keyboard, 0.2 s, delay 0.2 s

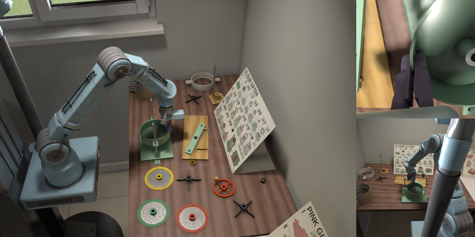R -83 1063 1116, 3 97 -26, -99 0 -11, 3. Camera 1153, -2 67 75, 100 4 0

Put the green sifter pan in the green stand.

> a1 f12 x3
